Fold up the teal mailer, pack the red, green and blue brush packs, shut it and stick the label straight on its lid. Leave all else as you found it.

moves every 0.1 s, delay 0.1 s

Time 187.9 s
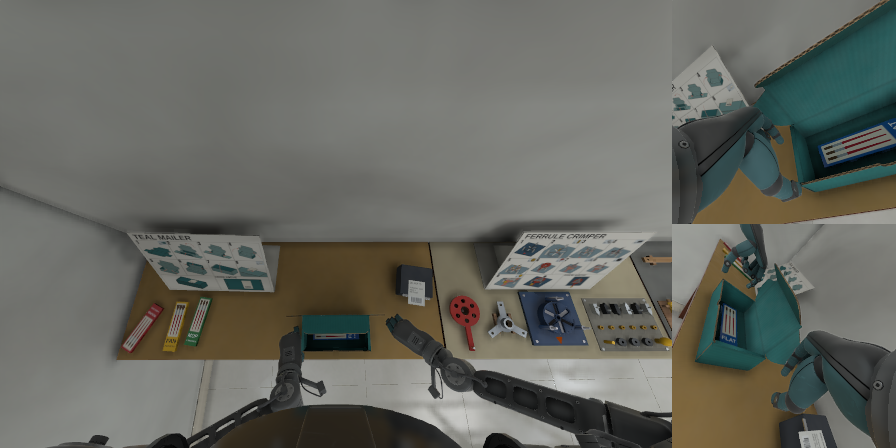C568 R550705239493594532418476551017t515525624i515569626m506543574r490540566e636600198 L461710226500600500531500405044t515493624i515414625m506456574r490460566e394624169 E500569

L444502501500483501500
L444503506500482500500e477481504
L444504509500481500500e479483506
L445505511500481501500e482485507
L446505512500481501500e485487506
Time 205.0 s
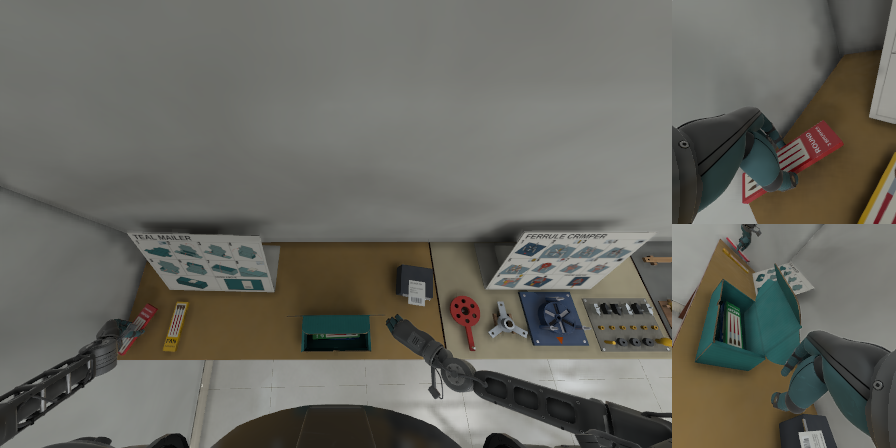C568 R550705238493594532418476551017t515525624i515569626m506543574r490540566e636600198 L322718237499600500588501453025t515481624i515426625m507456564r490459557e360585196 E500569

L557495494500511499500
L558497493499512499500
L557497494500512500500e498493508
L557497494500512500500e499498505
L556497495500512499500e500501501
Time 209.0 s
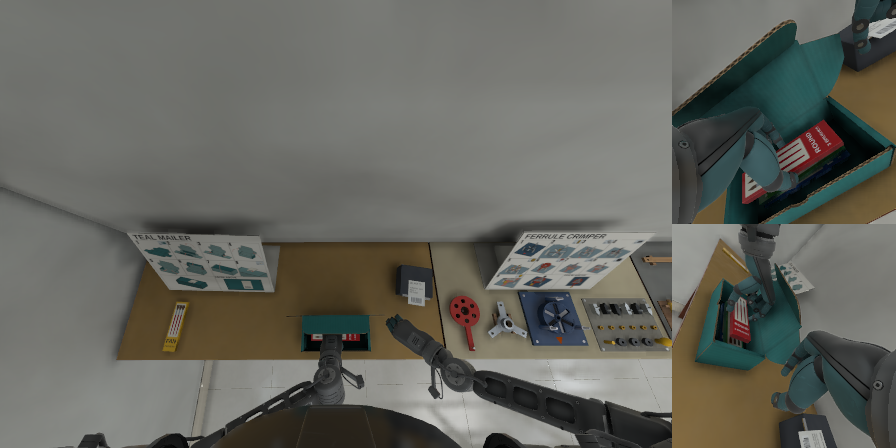C568 R550705238493594532418476552017t515525624i515569626m506543574r490540566e636600198 L500722233500600500499500400025t515481624i515426625m507455563r490457556e420640176 E500569

Lt500501500i500499500r500501500
Lt499503500i500497500r500501500
Lt499505500i500495500
Lt500504500
Lt500503500i500498500m500501503r500501503
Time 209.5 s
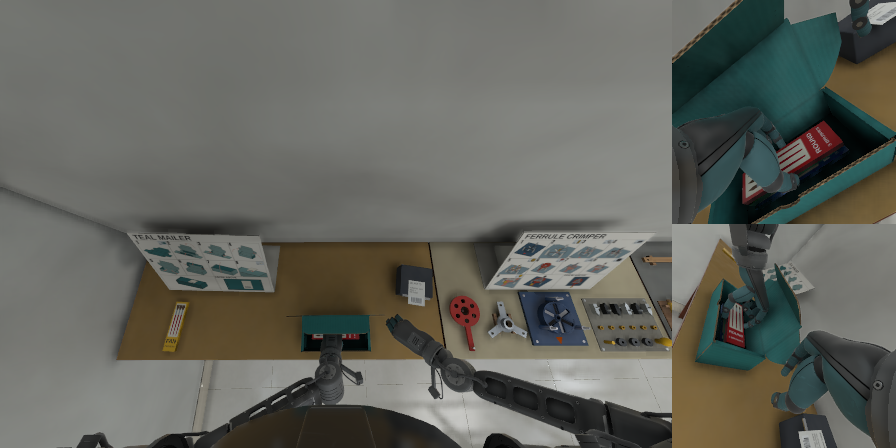C568 R550705238493594532418476552017t515525624i515569626m506543574r490540566e636600198 L500724233500600500499500400033t515486625i515421625m507455563r490458556e421640177 E500569

Li500499500m500501507r500501505
Lm500502507r500502506
Lm500500506r500501506
Lm500500505r500500505
hold
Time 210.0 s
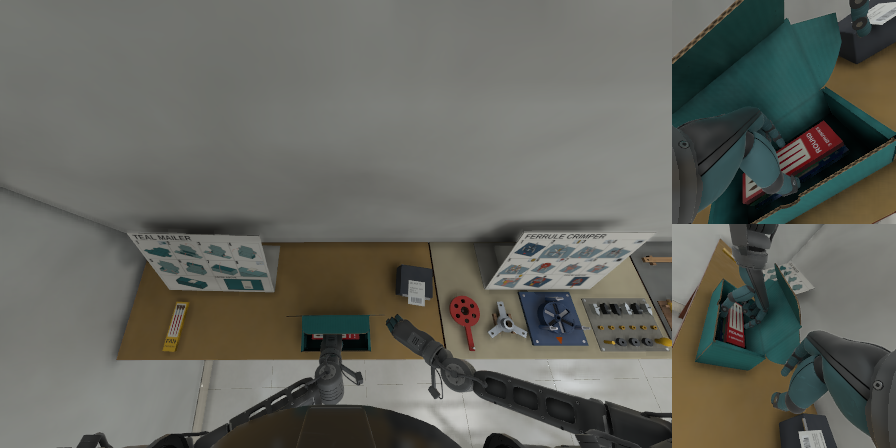C568 R550705238493594532418476552017t515525624i515569626m506543574r490540566e636600198 L500724233500600500499500400033t515487625i515420625m507457572r490460564e421640177 E500569

Lr500500502
hold
hold
R503498500494500501500 L499490500
R506495500489500501500 L498480499t500506500i500494500
R508493501486500501500 L490472494i500493500
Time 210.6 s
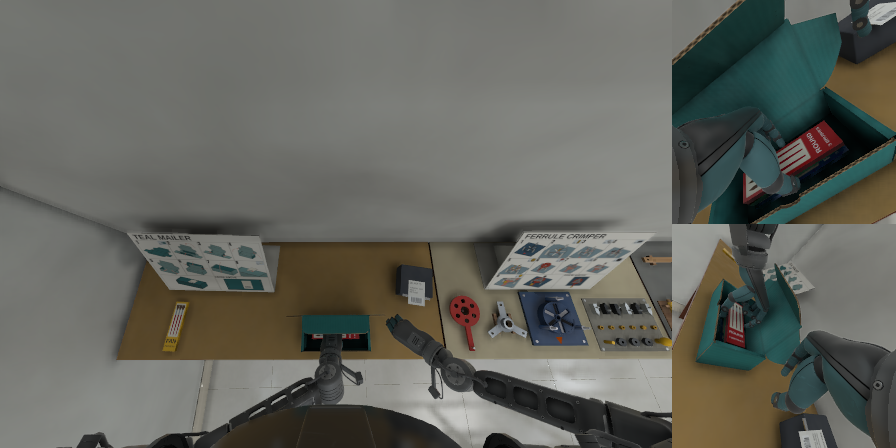C568 R551704238492596525418479553017t515525624i515569626m506543574r490540566e637598199 L499720233500600500499500400035t515488625i515419625m507457574r490460566e419640176 E500569

R508493500485501502500 L479471489500499500500t500493500i500507500
R507494500485501503500 L463477486t500488500i500512500e462482491
R506494500486501503500 L453485488t500488500i500512500e454478496
R504496501491501502500 L447492491499502500500t500499500i500502500e448474502
L447495493498505498500t501495499i501506499m500500499r500500499e446470507
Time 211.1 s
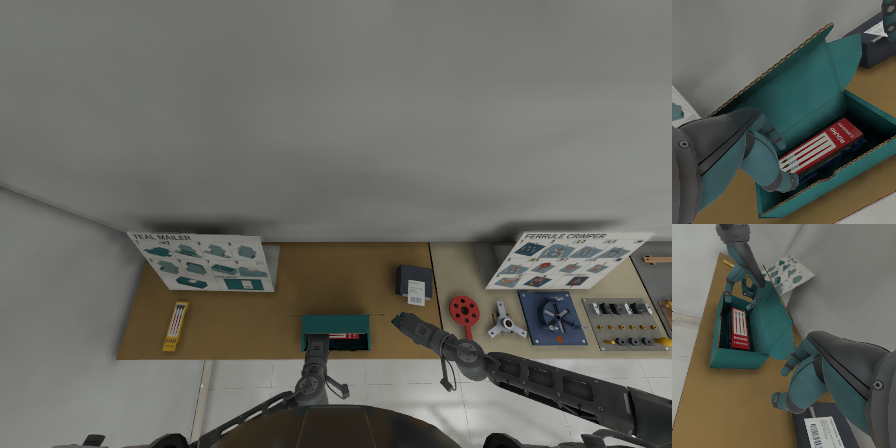C568 R554701238489599503419489558017t515525624i515569626m506543574r490540566e640591205 L482710227500600499498499400023t515480625i515427625m507457574r490460566e400630172 E500569

L453496497496510496500t500497500i500504500m500500501r500500501e446469517
L463496500494515495500t500496500r500500501e450470526
L472496504492517494500t500499500r500500501
L477496505492517493500t500494499i500506499m500500499r500500498
L478496506491517491500t500498499i500503499m499500500r500500499
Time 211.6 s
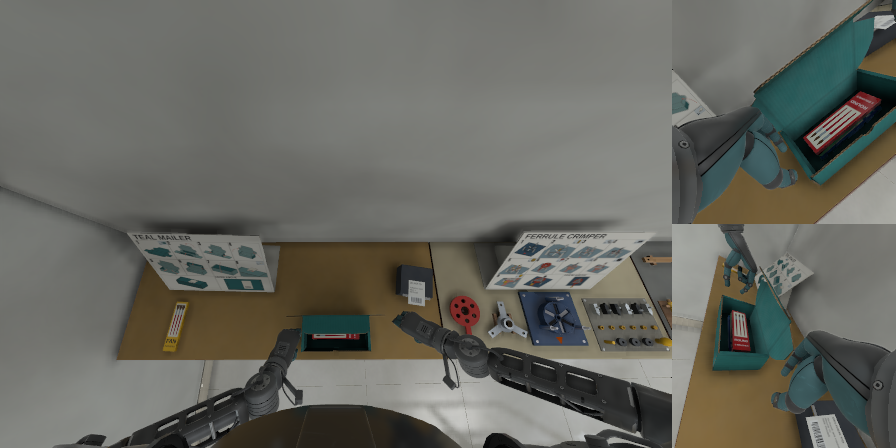C568 R554701237488599502419489558017t515525624i515569626m506543574r490540566e640591205 L465708227507599489478491403018t515476624i515431625m507457575r490460567e377615185 E500569

L478496507491516490500t500499500i500499500
L477495509491514489500t500502501r500500501
L477494510491512487500i500498501
L477493512491507484500
L479493514492503484500
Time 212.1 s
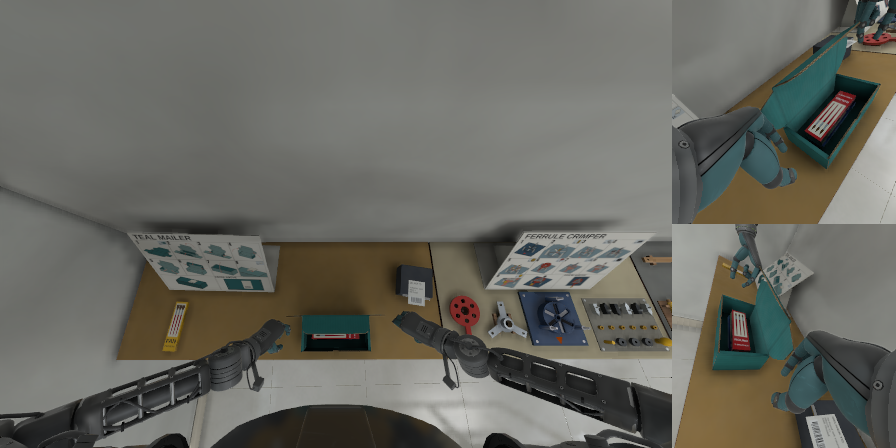C568 R554701237488599503419489558017t515525624i515569626m506543574r490540566e640591205 L454705231523593470451484414017t515476625i515431626m506457574r490460566e364600202 E500569

L487495509495500489500
L495498504
hold
hold
hold
